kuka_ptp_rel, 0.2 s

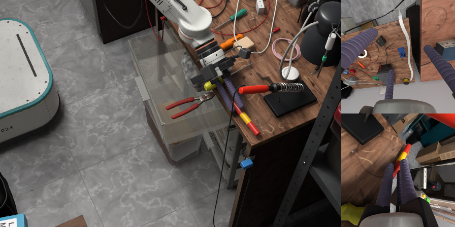R joints 110 23 -43 62 131 20 0, 610 -897 806, 12 -83 -55, 7 -54 84, 19. L joints 146 -9 26 72 17 -87 54, 641 -13 997, 0 0 -100, 0 100 0, 116. Torso joints 582. Camera 87 -1563 2041, 24 49 -84, 90 -44 0

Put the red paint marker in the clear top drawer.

R: PTP_REL {A1 0.40, A2 -0.32, A3 -0.26, A4 0.67, A5 -0.07, A6 -0.23, A7 0.24}
R: GRIP(16.0)
